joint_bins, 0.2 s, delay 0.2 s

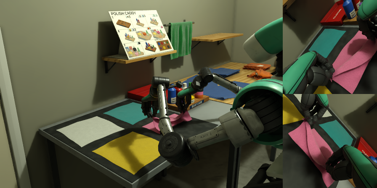R joints 65 32 -47 112 39 -90 38, 555 -67 874, 1 0 -100, 96 29 1, 0, tips 16 47 121, 20 58 126, 4 56 125, -12 51 121, -28 53 110. L joints 66 30 -38 100 46 -84 17, 610 102 887, 2 -1 -100, -90 44 -2, 0, tips 15 -51 120, 22 -55 125, 5 -54 123, -12 -51 122, -28 -54 109. Torso joints 160. Base. Camera -150 973 1365, 66 -69 -30, -73 -69 -3

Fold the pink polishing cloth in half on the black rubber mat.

131 128 130 119 132 134 118 0 128 128 128 128 128 128 128 128 128 128 128 128 128 128 128 128 128 128 128 128 128 128 0 128 128 128 128 128 128 128 128 128 128 128 128 128 128 128 128 128 128 128
